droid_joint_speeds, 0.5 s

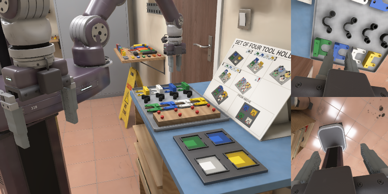R joints -7 -1 15 131 0 35 6, 311 -158 230, 0 0 -100, 0 -100 0, 94. L joints 82 39 16 85 1 40 -119, 127 635 127, 1 -1 -100, -59 -81 0, 28. Torso joints 779. Base. Camera 706 -377 444, -56 74 -37, 81 59 -4

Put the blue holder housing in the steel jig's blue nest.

[0.01, 0.00, 0.00, 0.00, 0.00, 0.00, -0.01, 0.00, 0.14, 0.46, -0.04, -0.40, 0.00, -0.02, -0.28, 0.70, 0.000, 0.000, 0.000, 0.000]
